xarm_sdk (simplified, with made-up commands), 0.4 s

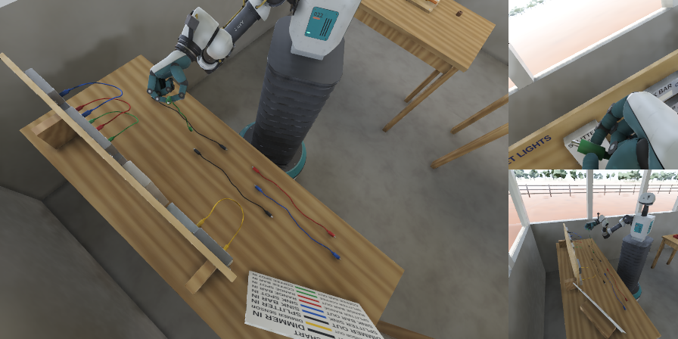R 524 -385 451, 80 29 -53, 34 -94 0, 3, tips 18 34 106, 18 58 108, 7 45 64, -10 42 56, -22 42 51. Base. Camera 895 -138 1009, -39 2 -92, -19 97 11
arm.set_servo_cartesian([524.3, -385.0, 451.4, 180.0, -58.0, 20.0])
arm.set_gripper_position(24)
arm.move_thumb(18.2, 33.6, 106.4)
arm.move_index(18.4, 57.7, 108.0)
arm.move_middle(6.8, 44.8, 63.7)
arm.move_ring(-10.3, 42.3, 56.4)
arm.move_little(-21.7, 41.5, 51.2)
base.move(0.0, 0.0, 0.0)

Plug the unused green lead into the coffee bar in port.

arm.set_servo_cartesian([524.0, -384.4, 451.8, 179.9, -58.0, 20.1])
arm.set_gripper_position(2)
arm.move_thumb(18.4, 36.9, 105.0)
arm.move_index(19.2, 53.1, 105.5)
arm.move_middle(6.8, 44.8, 63.4)
arm.move_ring(-10.6, 42.6, 56.3)
arm.move_little(-21.0, 40.7, 51.8)
base.move(68.2, -5.5, -0.2)
